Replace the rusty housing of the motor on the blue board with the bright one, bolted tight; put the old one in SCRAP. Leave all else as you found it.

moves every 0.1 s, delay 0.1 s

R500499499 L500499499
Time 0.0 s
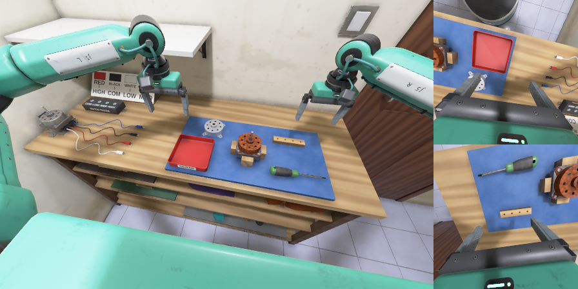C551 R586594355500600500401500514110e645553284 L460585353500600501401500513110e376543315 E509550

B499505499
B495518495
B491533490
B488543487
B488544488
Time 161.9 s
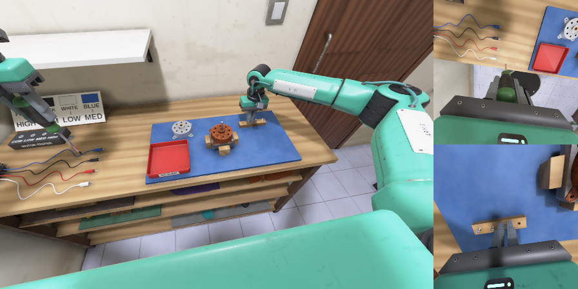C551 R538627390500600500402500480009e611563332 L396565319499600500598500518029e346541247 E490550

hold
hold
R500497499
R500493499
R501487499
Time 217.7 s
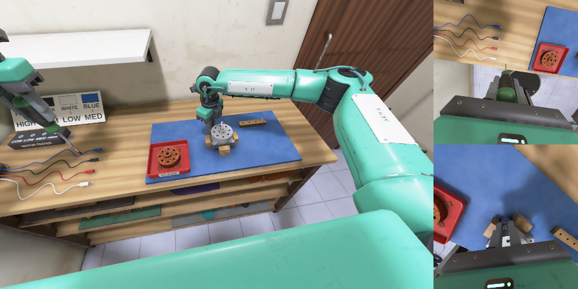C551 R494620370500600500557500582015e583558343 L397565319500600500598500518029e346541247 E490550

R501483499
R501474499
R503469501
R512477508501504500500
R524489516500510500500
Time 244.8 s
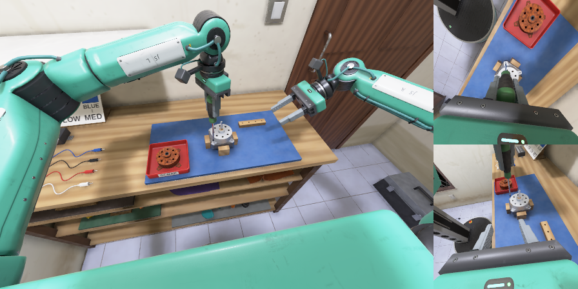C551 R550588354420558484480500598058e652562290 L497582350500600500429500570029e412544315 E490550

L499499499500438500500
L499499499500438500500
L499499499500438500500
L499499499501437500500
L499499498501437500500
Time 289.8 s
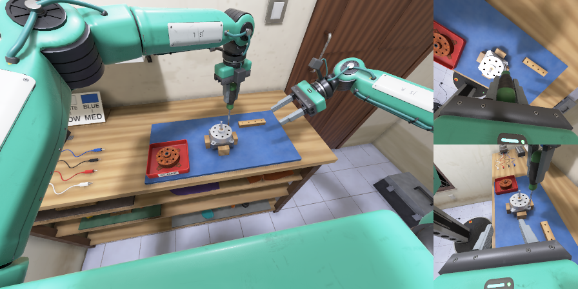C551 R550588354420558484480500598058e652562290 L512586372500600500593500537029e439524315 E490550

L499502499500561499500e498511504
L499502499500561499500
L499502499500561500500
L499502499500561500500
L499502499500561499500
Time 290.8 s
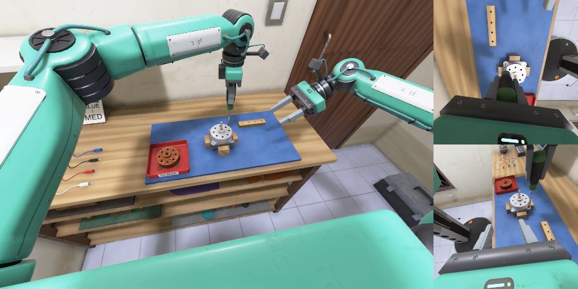C551 R550589354420558484480500598058e652562290 L512586372500600500481500402029e436534318 E490550

L500502499500562499500
L500502498500562499500
L500502498500562499500
L500502498500559499500
L500502499500539499500
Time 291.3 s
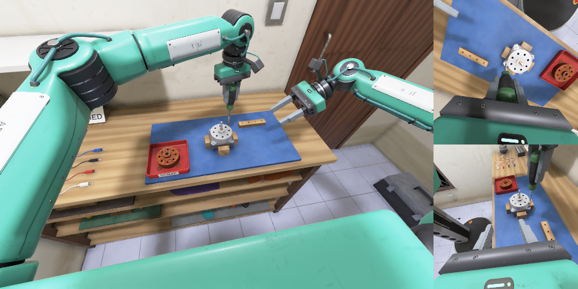C551 R550589354420558484480500598058e652562290 L512586372500600500406500467029e436537318 E490550

L500502499500518499500
hold
hold
L500501498500495499500e502499500
L500499498500489499500
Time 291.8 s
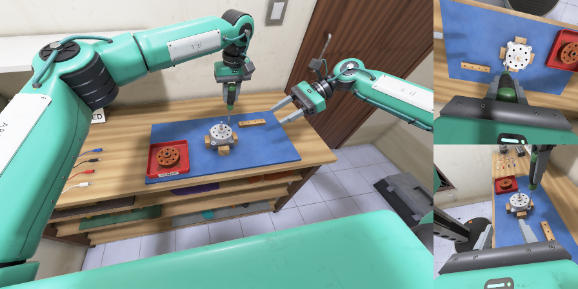C551 R550589354420558484480500598058e652562290 L512586372500600500403500477029e436537318 E490550

L499493498500490499500
L499485499500492499500
L499477499500476499500
L498476498500456500500
L493483498500445500500
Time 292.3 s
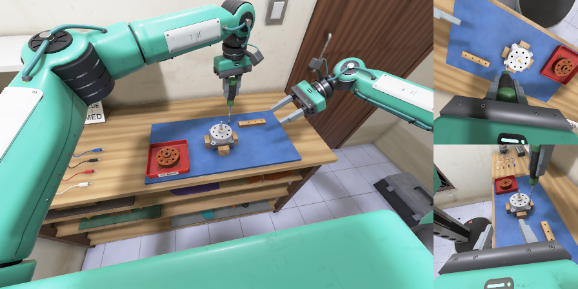C551 R550588354420558484480500598058e652562290 L512578372500600500420500441029e437532317 E490550

L488493497500442500500
R499499499 L483499497500442500500
L480499496500442500500e484491496
L478499495500442499500e482489496
L477498495500442500500
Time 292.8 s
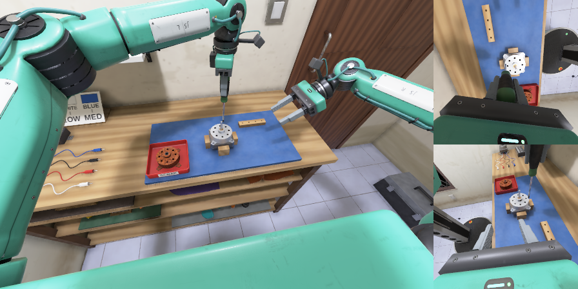C551 R550588354420558484480500598058e652562289 L504577370500600500510500401029e429526315 E490550

L477499495499442500500
L479499496500441500500
L482499496500441500500
L486499496500442500500
L491507497500442500500
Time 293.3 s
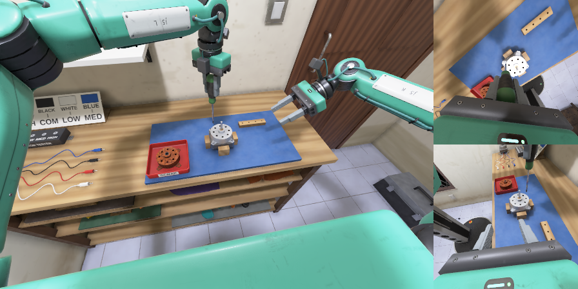C551 R550588354420558484480500598058e652562290 L495577368501600500591500460029e420521311 E490550

L496514498500446500500e503495499
L499512499499465500500
L499504499500486500500
L499499499
hold
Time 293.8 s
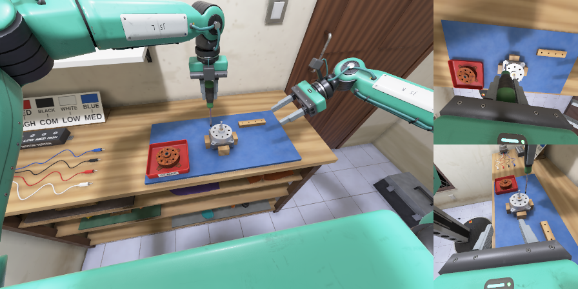C551 R550588354420558484480500598058e652562289 L494582368500600500599500511029e420520311 E490550

L500499499500500500500
L500503499500498500500
L500506499500496500500
L499507498
L499507498500503500500
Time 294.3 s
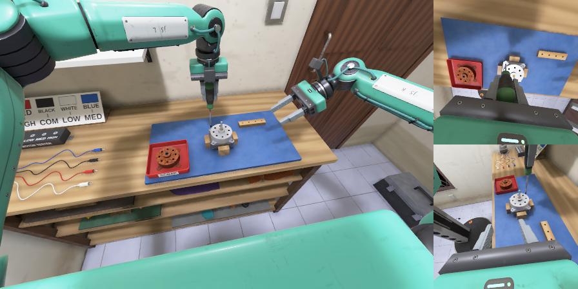C551 R550588354420558484480500598058e652562290 L494584368500600500599500514029e420520311 E490550

L499504498500524500500
L499501499500547500500
L499501499501560500500
L499501499501562500500
L499501499500562499500
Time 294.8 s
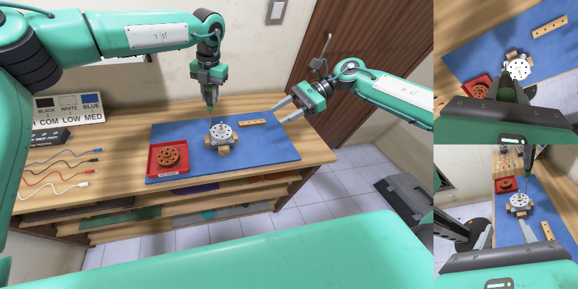C551 R550588354420558484480500598058e652562290 L494585368499600500580501441029e419526313 E490550

L499501499500563499500e499512504
L499501499500563499500
L500501499500563499500
L500501499500562499500
L500501499500562499500
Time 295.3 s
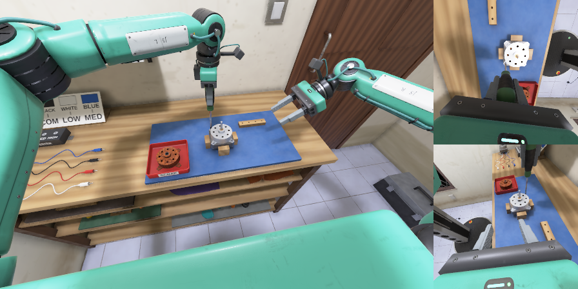C551 R550588354420558484480500598058e652562290 L494585369499600500482500402029e418531314 E490550

L500501499500563499500
L499501499500563499500
L499501498500563499500e499509502
L499502498499563498500
L500502498499562499500
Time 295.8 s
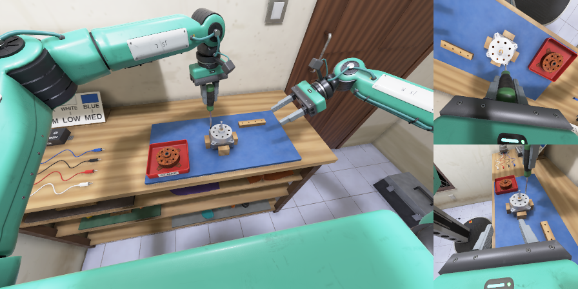C551 R550588354420558484480500598058e652562290 L494585369500600501403500474029e417535315 E490550

L500502498499562499500
L500502498499563499500
L500500498499559499500
L500494498499538499500
L500488498499511499500
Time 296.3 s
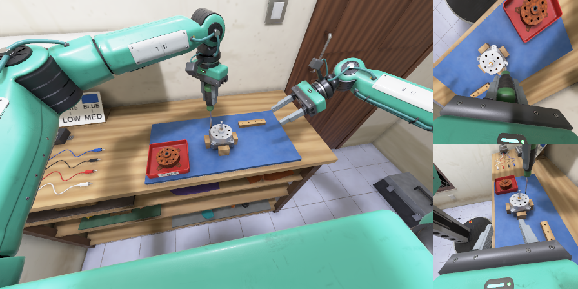C551 R550588354420558484480500598058e652562289 L494584369500600500425500566029e418539316 E490550

L500488498500478499500e503490499
L499493499500452500500
L498498499500440500500
L499499499500438500500
L499499499500438500500
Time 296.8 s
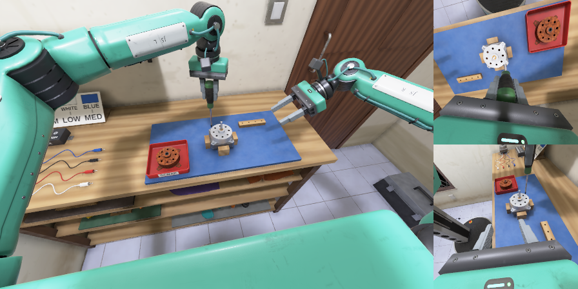C551 R550589354420558484480500598058e652562290 L494582368500600500400500496029e418535315 E490550

L499498499500438500500
L499498499500437500500e503491498
L499498499500437500500
L499499498500438500500
L498499498500438500500
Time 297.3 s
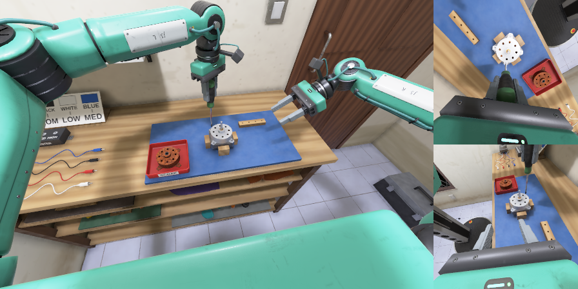C551 R550588354420558484480500598058e652562290 L494582368500600500460500408029e418530314 E490550

L499498499500437500500
L499498499500437500500e505489498
L499499499500438500500
L499498499501438500500
L499499498500438500500
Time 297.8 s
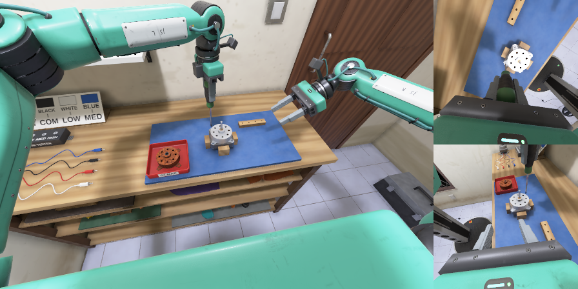C551 R550588354420558484480500598058e652562290 L494582369500600500565500424029e419525312 E490550

L499498499500437500500
L499499499500437500500e508487497
L499499499500438500500
L500498498500438500500
L499498498500442500500
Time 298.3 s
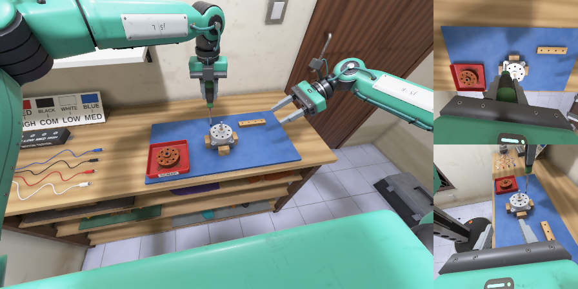C551 R550589354420558484480500598058e652562290 L494582368500600500597500525029e421518310 E490550

L499498499500462500500
L499499499500485500500
hold
L499499499500500500500
L499499499500497500500
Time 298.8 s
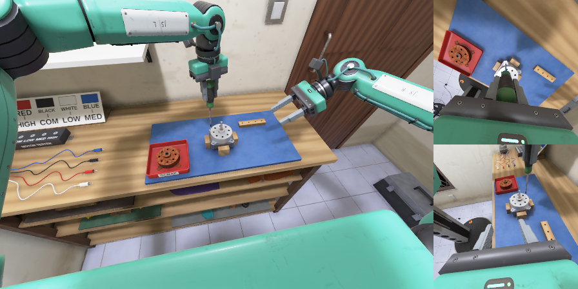C551 R550589354420558484480500598058e652562290 L494582369500600500583500556029e422516310 E490550

L499503498500481500500
L499507498500467500500
L499508498500473500500
L499507499500493500500
L499504499500523500500e500507503
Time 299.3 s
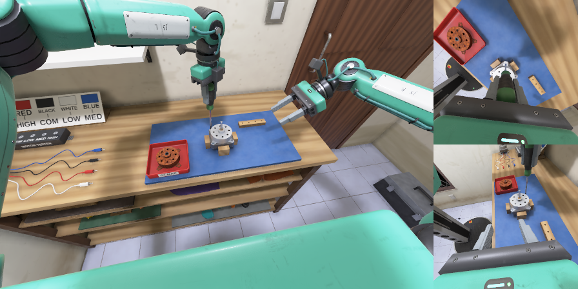C551 R550589354420558484480500598058e652562290 L494585368500600500561500580029e423516310 E490550

L499502498500547500500e497511504
L499501498501559500500
L499501499500561500500
L498501499500562500500
L498502499500562499500
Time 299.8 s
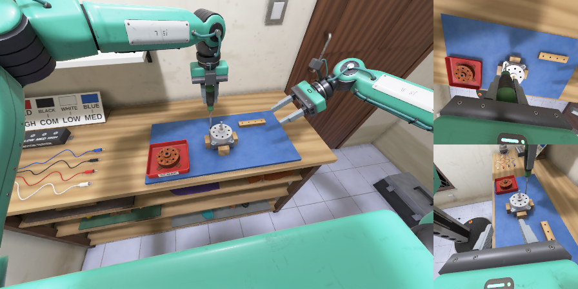C551 R550589354420558484480500598058e652562290 L494585368500600500600500496029e420522312 E490550

L499502499500562499500
L499502499500562500500
L499502499500562500500e500512504
L499502499500562500500
L499502499500562499500
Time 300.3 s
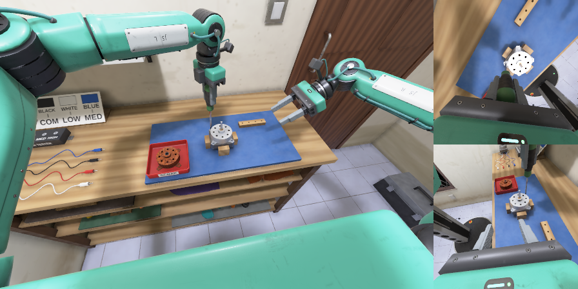C551 R550588354420558484480500598058e652562290 L494585369500600500542500409029e419527313 E490550

L499502499500562499500
L499502499500562499500
L499502498500562499500
L499502498500562499500e500510503
L500502499500562499500
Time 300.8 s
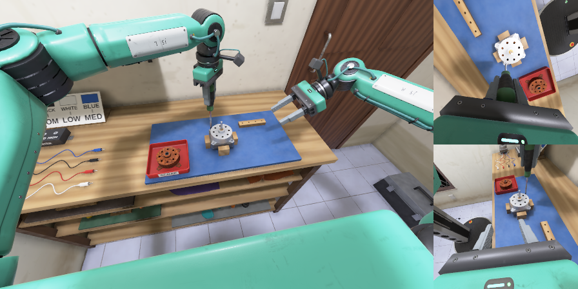C551 R550588354420558484480500598058e652562290 L494585369500600500439500421029e417533315 E490550

L500502499500562500500
L500502498500562500500
L499503498499562499500
L499503498499562499500
L499503498499562499500
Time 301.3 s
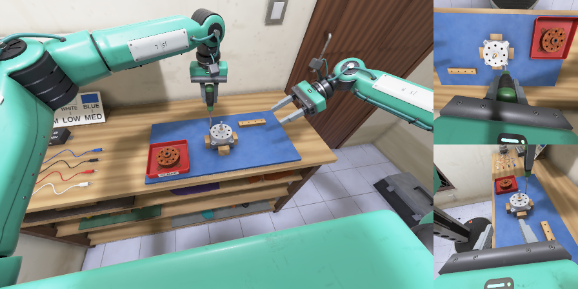C551 R550588354420558484480500598058e652562290 L494585369500600501402500518029e417537316 E490550

L500501498499559500500
L500495498499538500500e504500501
L499489498499512500500
L499488498500479499500
L499493498500453500500
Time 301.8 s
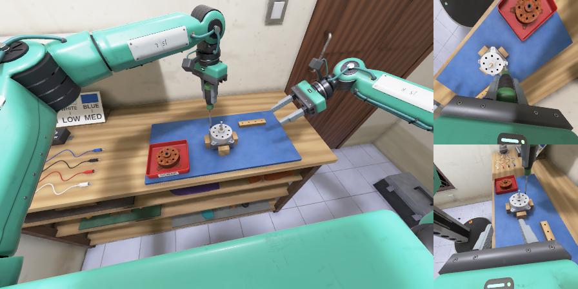C551 R550588354420558484480500598058e652562289 L494582368500600500418500557029e417536315 E490550

L499497499500440500500
L499499499500438500500
L499499499500438500500
L499499499500438500500e502492498
L499498499500437500500
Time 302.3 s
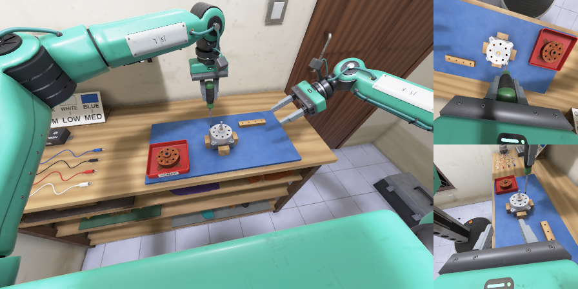C551 R550588354420558484480500598058e652562289 L494582368500600499412500453029e418533315 E490550

L499498499501437500500
L499499499501438500500
L499499499500438500500e504490498
L499498499500437500500
L499498498500437500500
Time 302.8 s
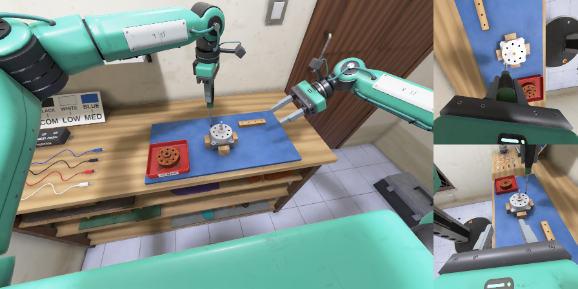C551 R550588354420558484480500598058e652562289 L494582369500600500504500400029e419527313 E490550

L499499498500438500500
L499499499500438500500
L499499499500438500500e506488497
L499498499501437500500
L499498498501437500500
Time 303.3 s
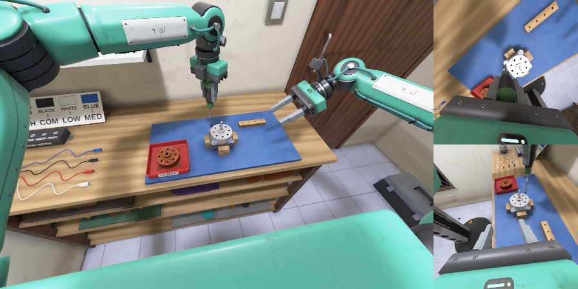C551 R550589354420558484480500598058e652562289 L494582368500600500592500460029e420521311 E490550

L499498498500438500500
L499499499500438500500
L499499499500442500500e510487496
L499499499500462500500
L499498499500485500500
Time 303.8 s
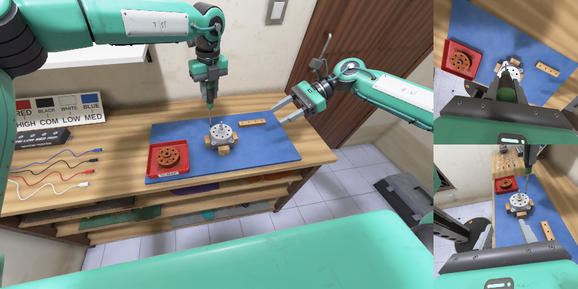C551 R550588354420558484480500598058e652562290 L494582368500600500584500554029e423515309 E490550

hold
hold
L500502498500481500500
L500506498500465499500
L500508498500472499500
